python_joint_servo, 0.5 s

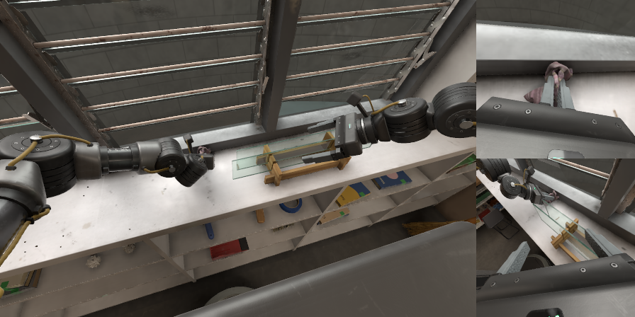R joints 98 88 -104 132 -34 6 -100, 436 -317 209, 45 65 -62, 82 -57 0, 110. L joints 78 6 -112 87 -34 -55 -42, 631 -19 22, 75 -20 -64, -26 -97 0, 8. Torso joints 924. Base. Camera 123 -21 614, 61 -17 -78, -27 -96 0
right.servo_j([1.709, 1.529, -1.819, 2.309, -0.593, 0.102, -1.745])
right.gripper.move(0.110)
left.servo_j([1.363, 0.105, -1.963, 1.526, -0.594, -0.952, -0.739])
left.gripper.move(0.008)
torso.move(0.924)
base.move(0.000, 0.000, 0.000)

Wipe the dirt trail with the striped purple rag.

right.servo_j([1.709, 1.528, -1.819, 2.308, -0.594, 0.103, -1.744])
left.servo_j([1.374, 0.156, -1.992, 1.702, -0.586, -0.971, -0.763])
left.gripper.move(0.005)
